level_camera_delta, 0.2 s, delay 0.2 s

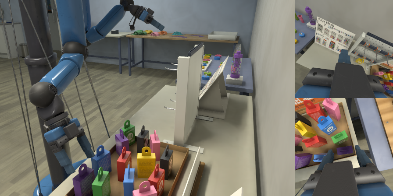R -200 427 541, 44 87 -24, -48 0 -88, 71. L 76 103 1243, 83 54 -14, -13 -7 -99, 0. Base. Camera 1301, 0 38 93, 100 0 0

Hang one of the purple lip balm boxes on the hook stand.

R502547499500503500500 L500500500500500500501 B500500500
